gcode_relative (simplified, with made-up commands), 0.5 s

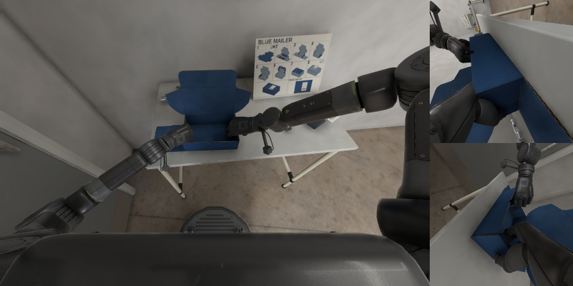R 485 -96 45, 47 1 -88, 0 100 1, 14, tips 16 34 124, 23 64 125, 6 63 125, -10 42 59, -21 41 53. L 508 140 47, 89 13 -43, -13 99 2, 0, tips 14 -40 124, 17 -52 125, 7 -45 62, -10 -43 56, -22 -41 51. Base. Head 0 55. Camera 81 2 588, 54 0 -84, 0 -100 0

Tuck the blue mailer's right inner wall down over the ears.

T1 G91 G1 X0.0 Y-0.6 Z-0.1 A0.0 B0.0 C0.0 S0.3
T1 M100 (thumb) 5.4 34.0 -18.8
T1 M100 (index) -2.2 -19.3 -8.7
T1 M100 (middle) -0.2 -19.5 -10.6
T1 M100 (ring) 0.3 -1.1 1.0
T1 M100 (little) -0.4 -0.8 0.4
T2 G91 G1 X-0.1 Y-1.3 Z0.3 A0.1 B0.1 C-0.2 S0.4
